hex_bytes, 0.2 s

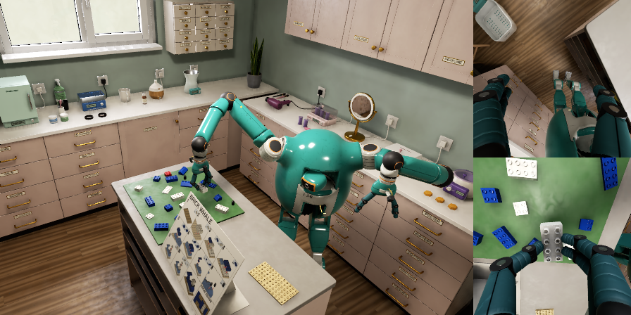R -125 964 1368, 3 100 4, 74 -5 67, 26, tips 0 -21 145, 12 22 146, -12 22 146. L 603 840 1068, 0 100 0, -100 0 9, 126, tips 0 75 145, 12 -74 147, -12 -74 147. Base. Camera 1105, 3 50 86, 100 -5 0

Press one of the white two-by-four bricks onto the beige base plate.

800800800800800800E9B8008008008008008008008008008008008008008008000008008008008008008008008008008207FA82E
